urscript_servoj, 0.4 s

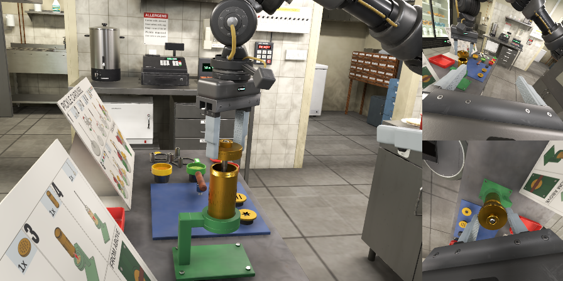R joints 117 9 -124 75 -69 32 -143, 612 -155 235, 0 -1 -100, 89 46 0, 58. L joints 46 44 -29 127 -50 15 -97, 447 84 329, 7 -99 -15, -99 -8 8, 110. Torso joints 796. Camera 836 415 431, -31 -90 -29, -95 31 5
servoj([2.0352, 0.1648, -2.1658, 1.3145, -1.1984, 0.5661, -2.4996]) # right
rq_move(121) # right
servoj([0.8094, 0.7631, -0.5040, 2.2131, -0.8759, 0.2536, -1.6910]) # left
rq_move(0) # left
set_torso([0.796])

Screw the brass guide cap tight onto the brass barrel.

servoj([1.9927, 0.1754, -2.1642, 1.3356, -1.1703, 0.5166, -2.4764]) # right
rq_move(144) # right
servoj([0.8086, 0.7639, -0.5032, 2.2152, -0.8752, 0.2532, -1.6901]) # left
